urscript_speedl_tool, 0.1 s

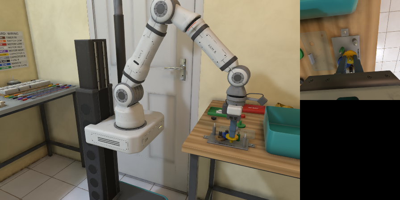R 314 369 745, -1 100 1, -44 0 -90, 19. Base. Camera 1236, -1 29 96, 100 2 0

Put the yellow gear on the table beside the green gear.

speedl(in_tool([0.000, 0.000, 0.000, 0.00, 0.00, 0.00]), a=5)
rq_move(255)
set_base([0.000, 0.000, 0.00])
